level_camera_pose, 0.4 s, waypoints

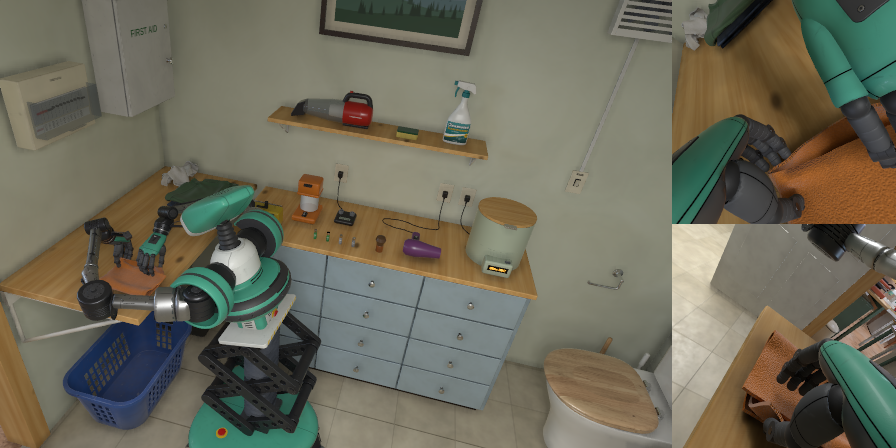R -577 1108 1367, -3 99 -13, -27 -14 -95, 40, tips 15 19 124, 21 74 125, 4 74 125, -13 75 121, -28 77 110. L -715 1109 1406, -2 99 -10, -17 -11 -98, 40, tips 14 -19 124, 21 -75 125, 4 -75 125, -13 -75 122, -28 -77 109. Base. Camera 2011, 5 52 85, 99 -10 0
R356777592497599487473486405040t500500500i500500500m500500500r500500500l500500500 L321777602498599490483489402040t500500500i500500500m500500500r500500500l500500500 B500500500

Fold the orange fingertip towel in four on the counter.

R357777599498600492473492404043t500498500i500502500m500502500r500501500l500502500 L323777609499600495483495402043t500502500i500498500m500499500r500499500
